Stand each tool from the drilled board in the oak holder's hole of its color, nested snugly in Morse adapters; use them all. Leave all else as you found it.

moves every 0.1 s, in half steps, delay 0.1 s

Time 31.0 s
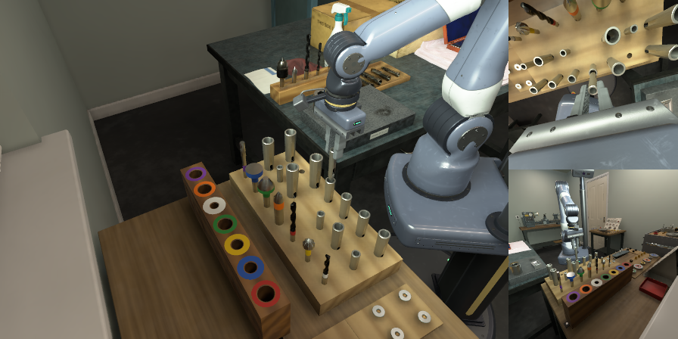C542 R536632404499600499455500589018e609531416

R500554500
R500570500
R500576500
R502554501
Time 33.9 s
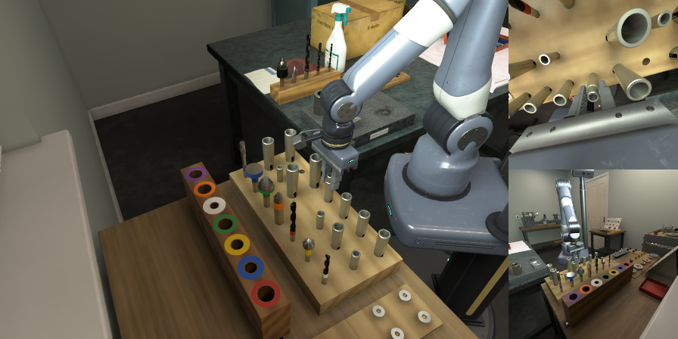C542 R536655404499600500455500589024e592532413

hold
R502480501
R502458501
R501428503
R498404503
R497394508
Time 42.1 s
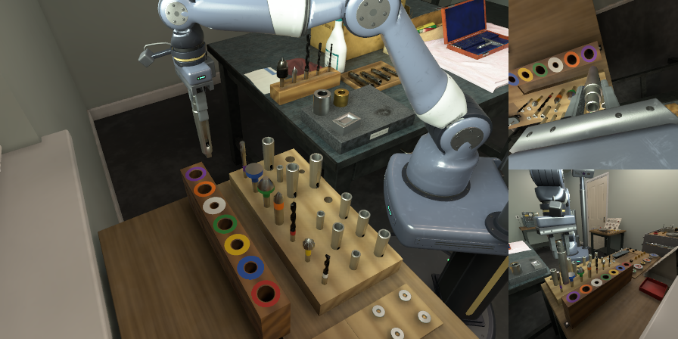C542 R460611417499600499455500589032e547554417

R464524482
R482516491
R497506498
R502498501
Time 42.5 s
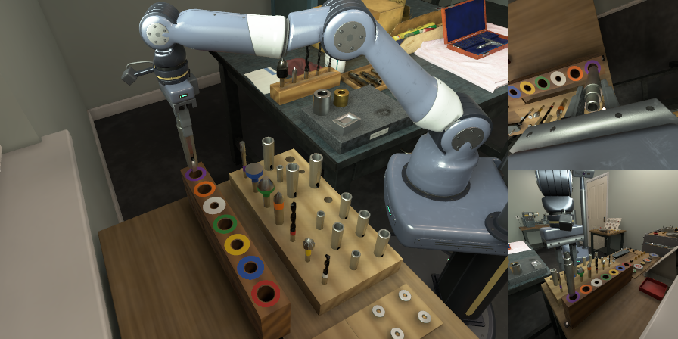C542 R452617414499600499455500589032e538563415

R503496502
hold
hold
hold
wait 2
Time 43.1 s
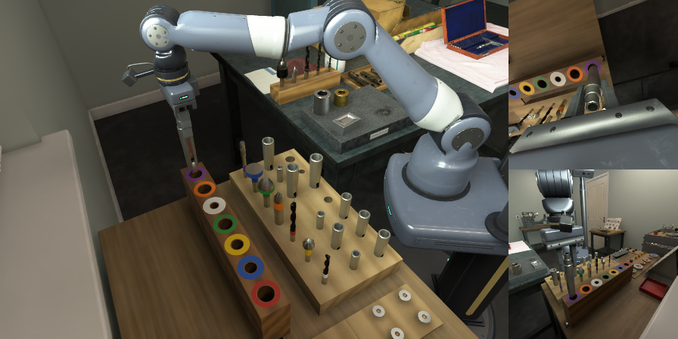C542 R452617414499600499455500589032e538563415

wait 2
R507496500
R508498498
R507498500
R504502500
R503506502
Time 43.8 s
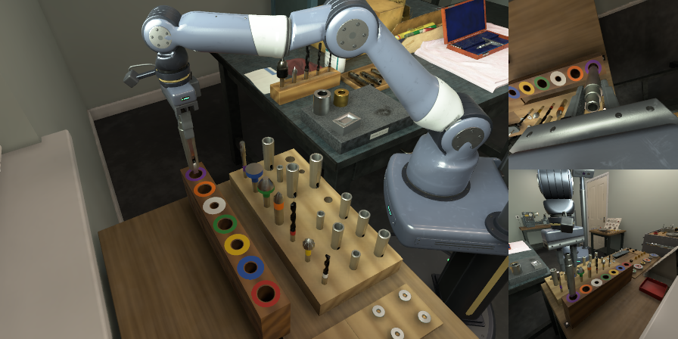C542 R453618413499600499455500589032e539562415

R502512501
R502532501
R502554501
R502574501
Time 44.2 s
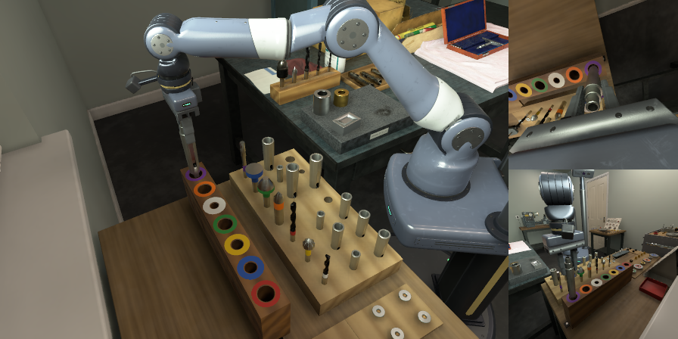C542 R453625413499600499455500589032e539562415

R503582502
R503582502
R502572501
R502550501
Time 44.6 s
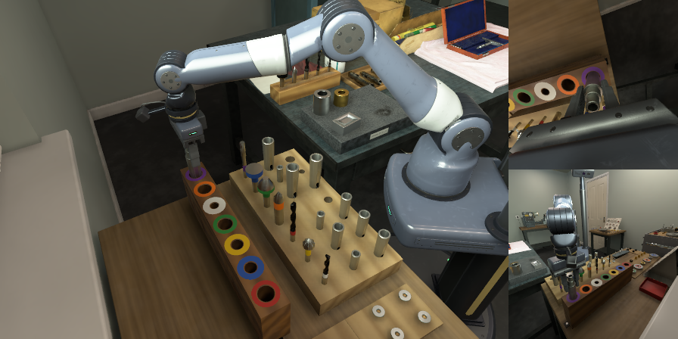C542 R453641413499600499455500589032e537564415

R503524502
hold
R503498502
hold
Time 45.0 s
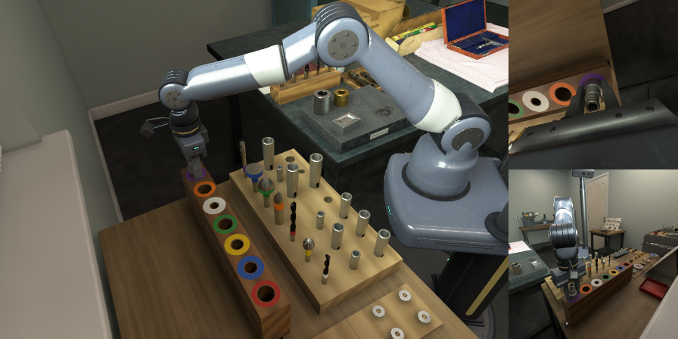C542 R453649413499600499455501589032e535566415

hold
R503496502503500499507
R503498502503500499510
R503498502500500500500
hold
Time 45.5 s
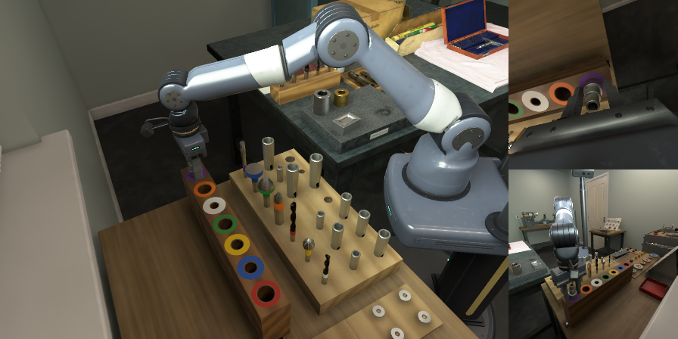C542 R453649413499600500455500589042e535566415

hold
R502496501
R502482501
R503464502
R503436502
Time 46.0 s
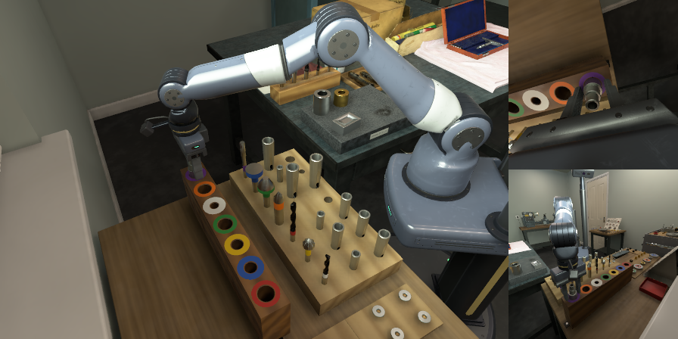C542 R453648414499600499455500589042e536566415

R503414502
R510420504
R521438511
R544470523
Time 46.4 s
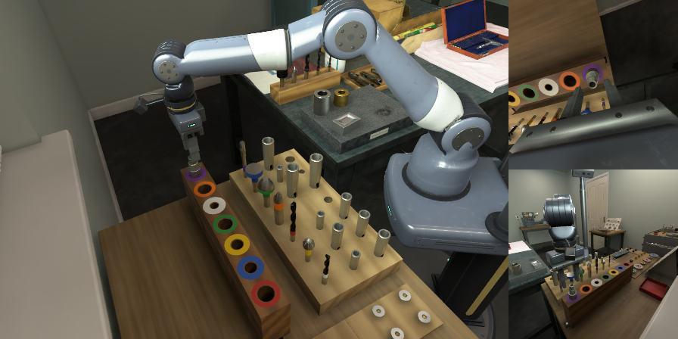C542 R454631414499600499455500589042e540561416

R569496534
R582512542
R586518547500500500503
R589520547
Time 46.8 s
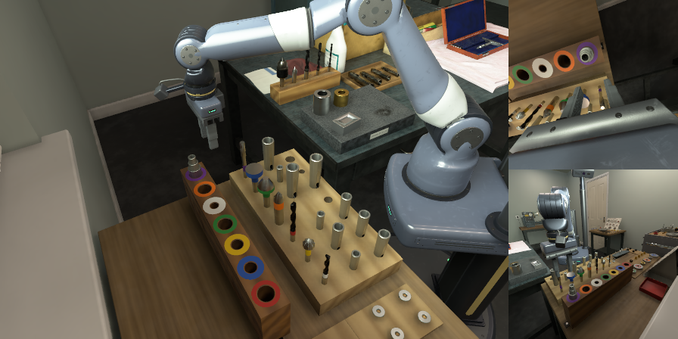C542 R469631422499600499455500589042e554549419

R590518545
R589518547
R585520544
R575522538
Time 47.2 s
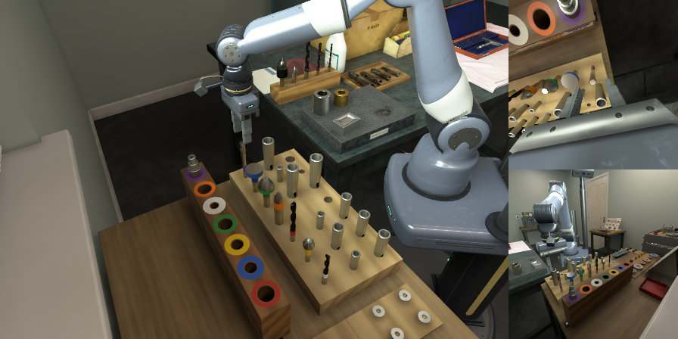C542 R488635432498600499455500589045e567541422

R559522530
R539522520
R520516510
R508510505
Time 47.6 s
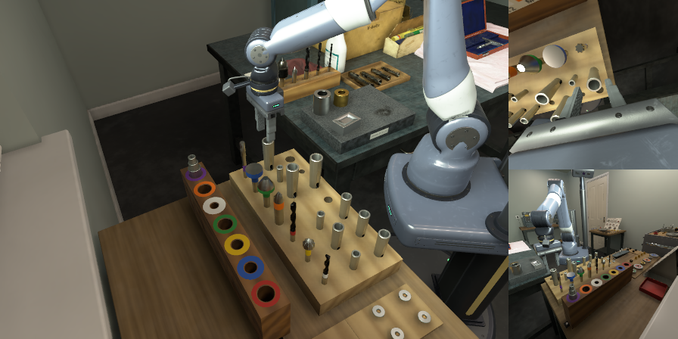C542 R499640437498600499455500589045e572539423

R503504502
R502502501
hold
hold
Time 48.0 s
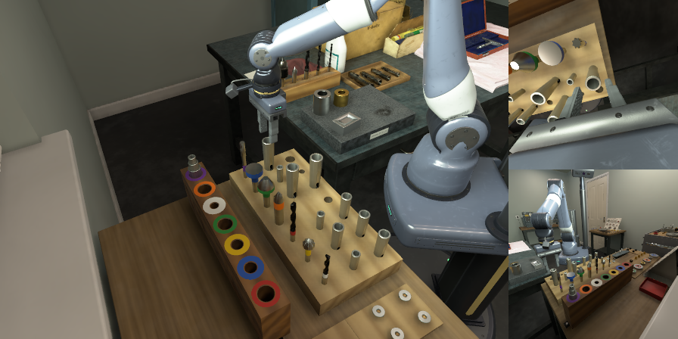C542 R500641437499600499455500589045e572539423

hold
hold
R500498500
hold
R500500500
R500500500
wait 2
R502516501
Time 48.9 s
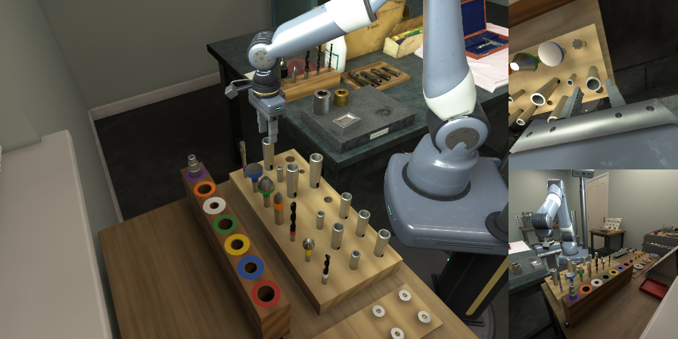C542 R500641437499600499455500589045e571539423

R502532501500498500500
R500536500
R501530498
R503516499
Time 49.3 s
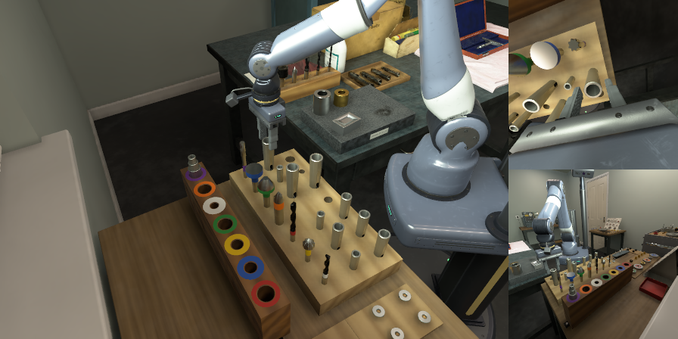C542 R499648437499600499454500589045e569540424

hold
hold
R502498501500500500476
hold
